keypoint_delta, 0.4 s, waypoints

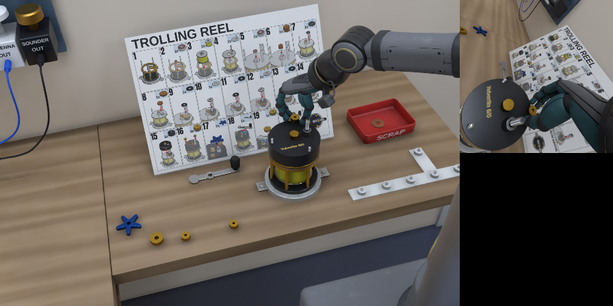R 92 696 796, 2 100 0, -81 2 58, 22, tips 12 22 104, 20 56 105, 5 57 105. Base. Camera 1658, -4 70 71, 100 6 0

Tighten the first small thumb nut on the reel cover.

R503499501495502539495500461t501502500i500499501m500498500 B500500500
